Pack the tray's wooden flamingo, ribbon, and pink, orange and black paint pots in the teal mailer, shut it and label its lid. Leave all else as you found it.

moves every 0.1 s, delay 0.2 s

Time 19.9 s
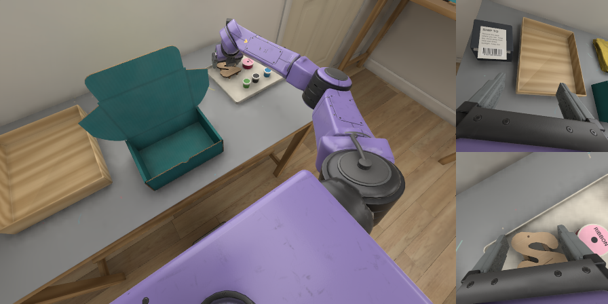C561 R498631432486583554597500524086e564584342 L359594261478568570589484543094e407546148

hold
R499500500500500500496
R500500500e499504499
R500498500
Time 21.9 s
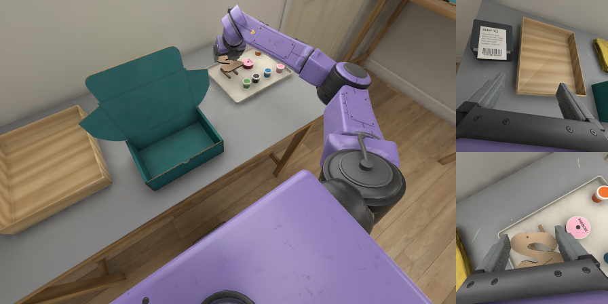C561 R500617419485582554596500528081e578579338 L359594261478568570589484543094e407546148

R513485429499494499500e540490477
R513486429499493499500
R509485428499493499500
R503486429499493500500
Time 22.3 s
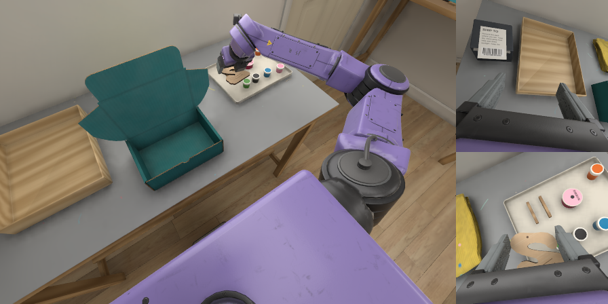C561 R505611393480582553594500535081e592575330 L359594261478568570589484543094e407546148

R491485431499494500500
R479487434499494500500
R465488440499494500500
R453491447499495500500
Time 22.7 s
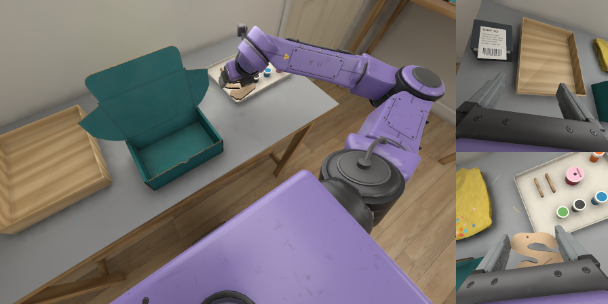C561 R503607371477583551591500542081e598572326 L359594261478568570589484543094e407546148

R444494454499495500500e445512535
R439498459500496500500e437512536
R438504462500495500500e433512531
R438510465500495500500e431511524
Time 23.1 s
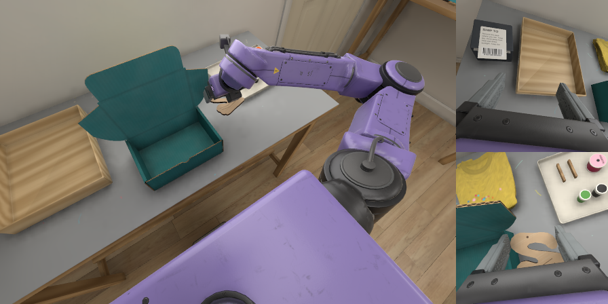C561 R490604357474583549589500546081e583575336 L359594261478568570589484543094e407546148

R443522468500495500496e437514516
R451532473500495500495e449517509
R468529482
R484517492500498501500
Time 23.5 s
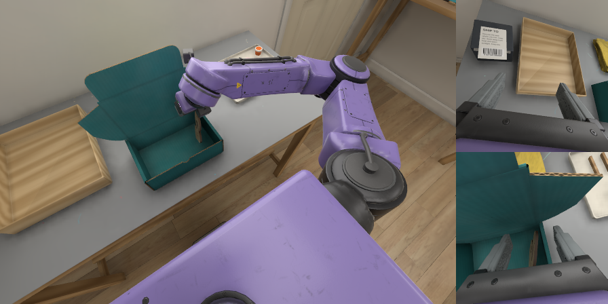C561 R468610344472583548586499551072e562579343 L359594261478568570589484543094e407546148

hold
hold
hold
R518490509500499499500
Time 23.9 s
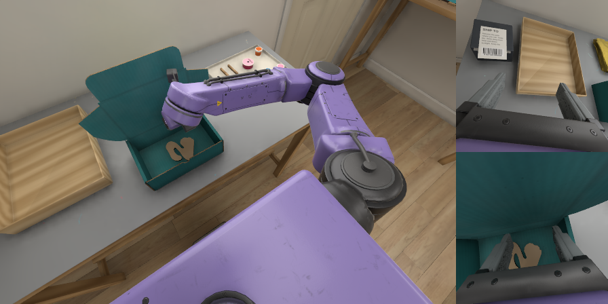C561 R464615342471583548585500552072e558581343 L359594261478568570589484543094e407546148

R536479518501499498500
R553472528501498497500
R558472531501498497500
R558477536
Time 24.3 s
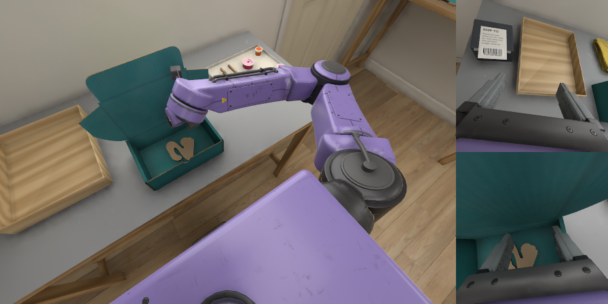C561 R471611345471583548585499553072e569578342 L359594261478568570589484543094e407546148

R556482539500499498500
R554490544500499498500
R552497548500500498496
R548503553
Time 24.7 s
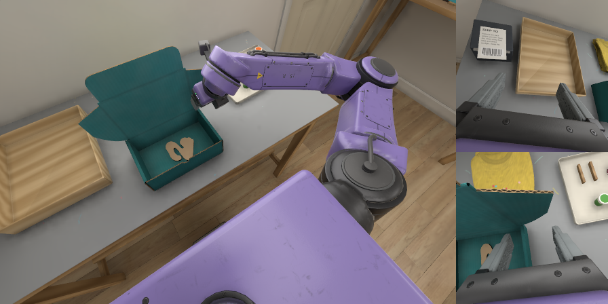C561 R489603357472584548583496555072e589573333 L359594261478568570589484543094e407546148

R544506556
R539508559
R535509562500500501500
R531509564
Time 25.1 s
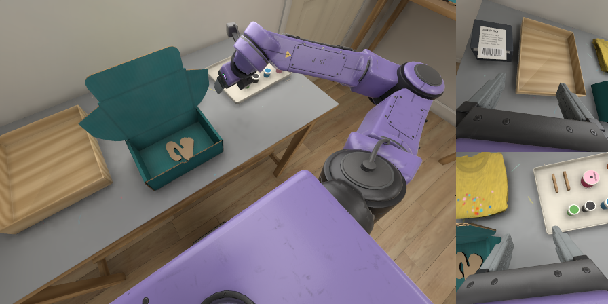C561 R504604374474584547583495555068e599570325 L359594261478568570589484543094e407546148

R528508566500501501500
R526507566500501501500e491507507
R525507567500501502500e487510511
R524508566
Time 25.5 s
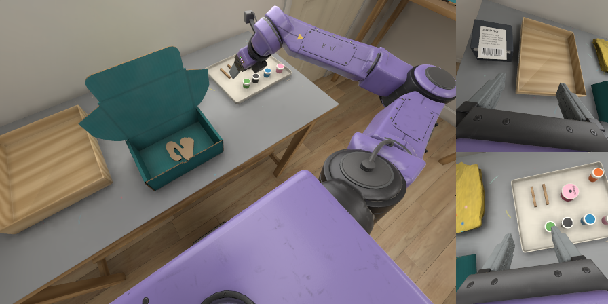C561 R515607395473584547583496555068e599571325 L359594261478568570589484543094e407546148

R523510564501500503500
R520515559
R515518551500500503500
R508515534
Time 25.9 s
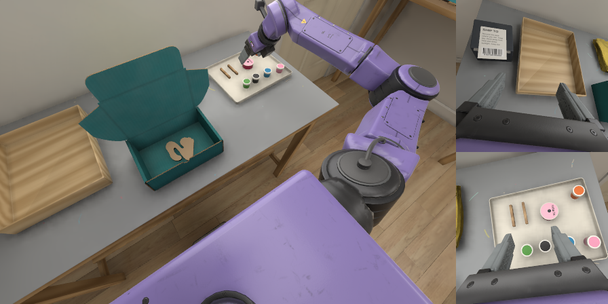C561 R524610419471583547584499555068e594574329 L359594261478568570589484543094e407546148

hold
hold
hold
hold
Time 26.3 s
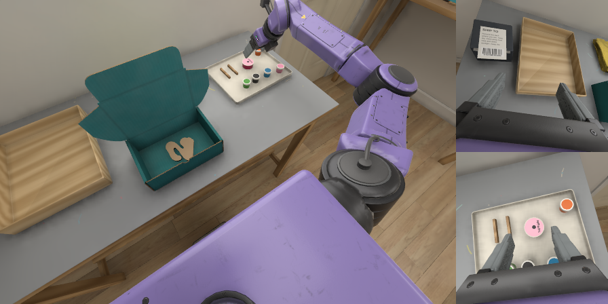C561 R526614427469583546584501555068e590576332 L359594261478568570589484543094e407546148

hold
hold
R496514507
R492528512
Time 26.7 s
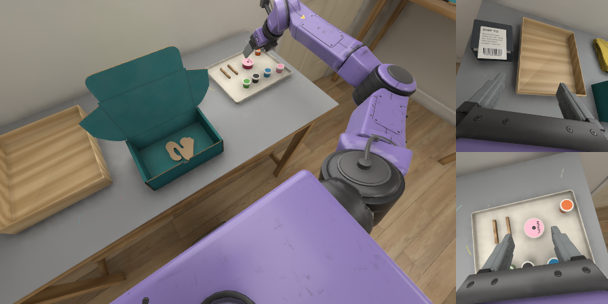C561 R526614427469583547584500555068e590576332 L359594261478568570589484543094e407546148

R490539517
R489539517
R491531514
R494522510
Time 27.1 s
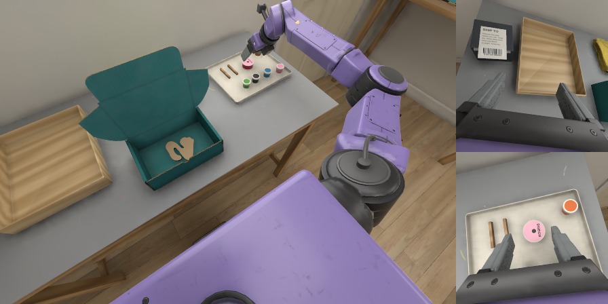C561 R524623431469583546584500555068e584579335 L359594261478568570589484543094e407546148

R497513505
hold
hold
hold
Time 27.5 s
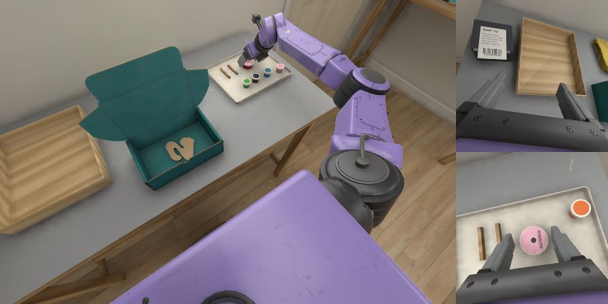C561 R522630434469583546584500555068e581581336 L359594261478568570589484543094e407546148

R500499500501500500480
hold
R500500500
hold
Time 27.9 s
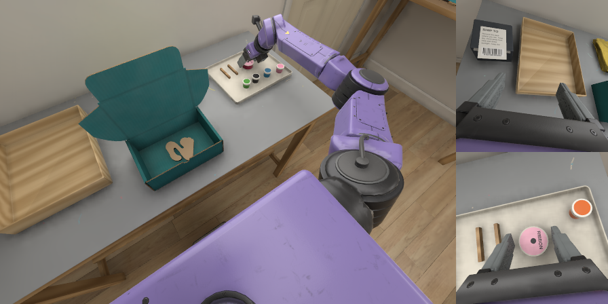C561 R522630434469583547584500555051e581581336 L359594261478568570589484543094e407546148

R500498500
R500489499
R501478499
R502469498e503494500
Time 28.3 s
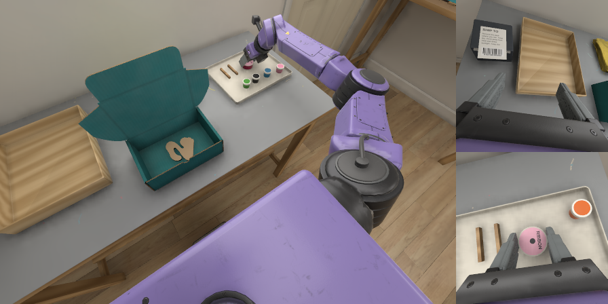C561 R522630434469583547584500555051e581581336 L359594261478568570589484543094e407546148

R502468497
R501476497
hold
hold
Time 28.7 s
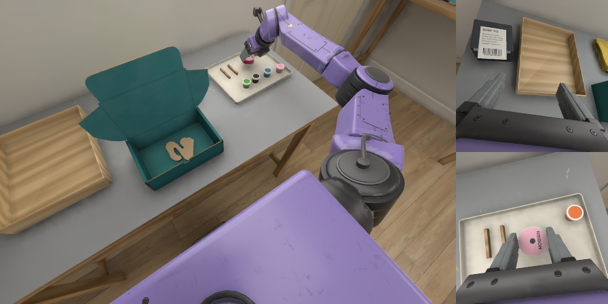C561 R522621434469583547584500555051e583579336 L359594261478568570589484543094e407546148

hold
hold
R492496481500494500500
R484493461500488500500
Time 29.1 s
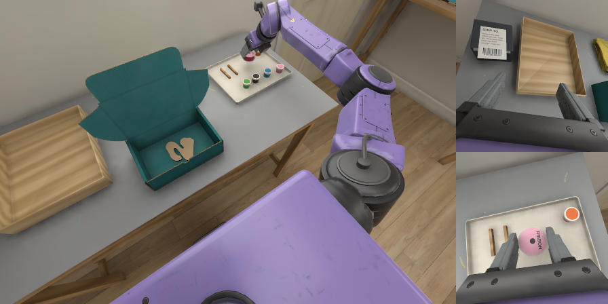C561 R522619433469583547584500555051e583579336 L359594261478568570589484543094e407546148

R478490442500482500500
R476488434499479500500
R475488431499478500500
R475488430499478500500
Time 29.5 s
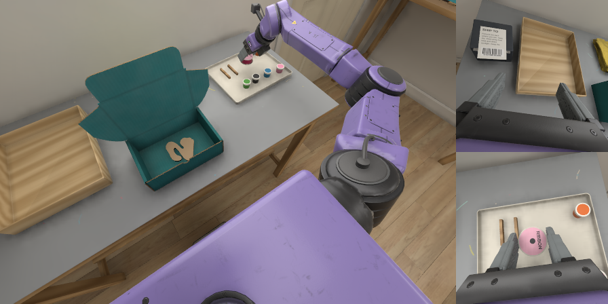C561 R516616419462582542574499567051e591577331 L359594261478568570589484543094e407546148

R476489429499478500500
R477488429499479500500
R478488428499479500500
R478489429499479500500
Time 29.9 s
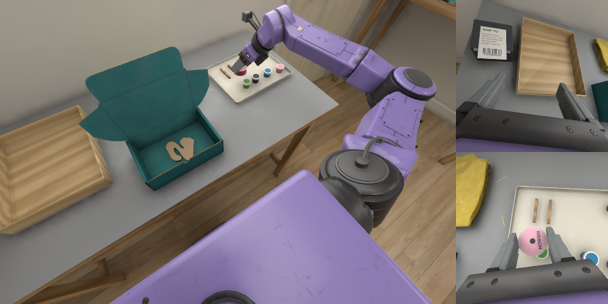C561 R508613396454583532556499583051e598573325 L359594261478568570589484543094e407546148

R476490429499479500500
R474491430499479500500
R471492431499479500500
R468493432499479500500
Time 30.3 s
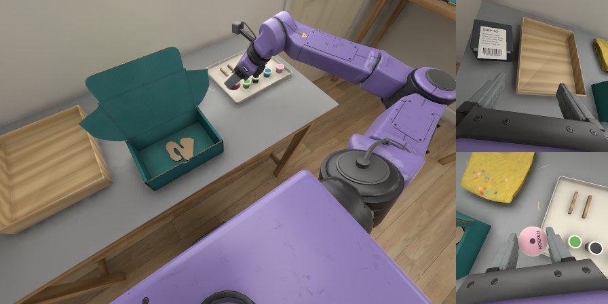C561 R501609374448583520535500594051e602570322 L359594261478568570589484543094e407546148

R463495434499478500500e488509511
R459497437500478500500
R455500441500479500500
R452503444500479500500
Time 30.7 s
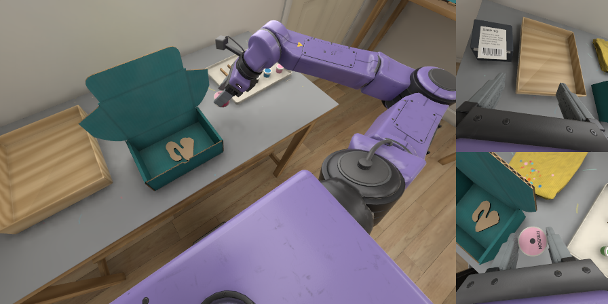C561 R489607352445583507512500599051e599572325 L359594261478568570589484543094e407546148

R450506446499480500500
R449508448499479501500e450522528
R448511450499479501500
R448513452500479501500
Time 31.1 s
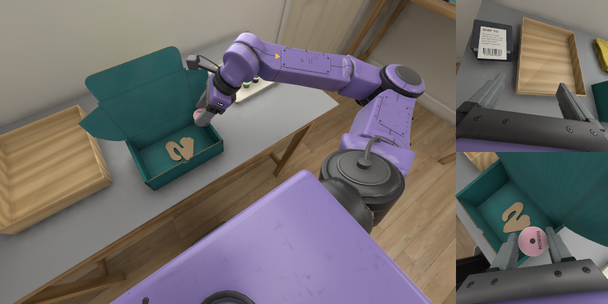C561 R473609334445583494489500599051e586577334 L359594261478568570589484543094e407546148

R448517453500479500500
R449520455500479500500
R453524459500478500500
R460528465500479501500
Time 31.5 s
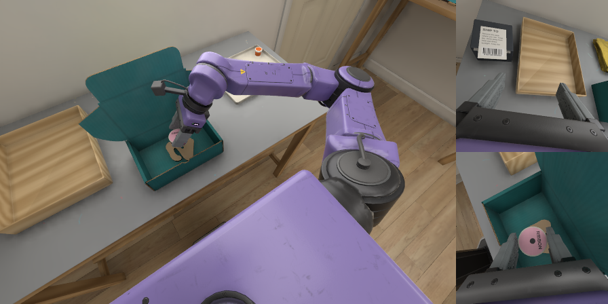C561 R458613320447583482468500595051e566584341 L359594261478568570589484543094e407546148

R472532476500484501500
R484535486500490501500e482519496
R494532495500495501500
R499526499
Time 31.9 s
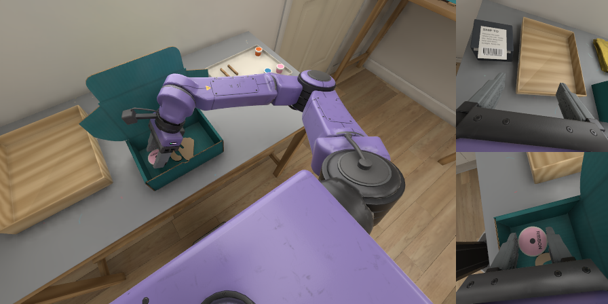C561 R446622309453583471448500586051e553589342 L359594261478568570589484543094e407546148

R500516501
hold
hold
R501500500
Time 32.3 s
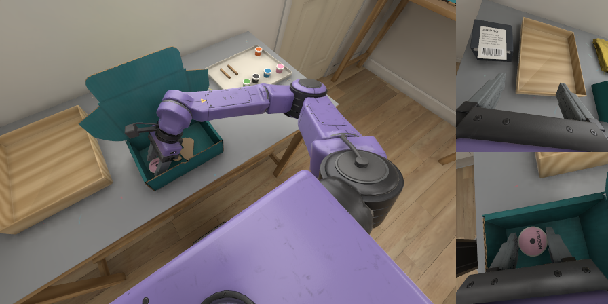C561 R444630309453583469446500584051e553592341 L359594261478568570589484543094e407546148

hold
hold
R500500500500500500511
hold
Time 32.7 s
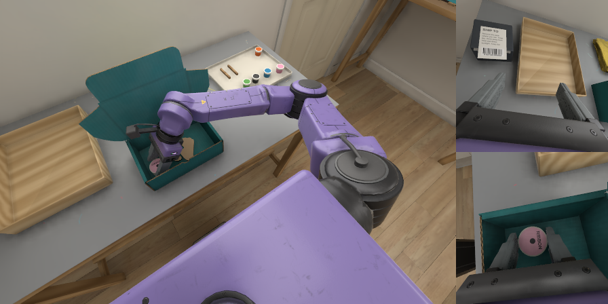C561 R445631309453583469446500584051e553592341 L359594261478568570589484543094e407546148

hold
hold
R500492500
R500478500500501500500
